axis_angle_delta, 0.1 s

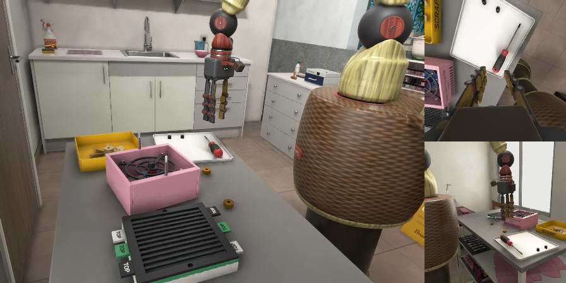R 461 -96 150, 1 1 -100, -72 -69 -1, 46. Camera 510 848 434, -4 -93 -37, -100 2 7

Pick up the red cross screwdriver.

position: -0.9 -1.2 -3.9; rotation: -0.03 0.02 -1.00 17.1
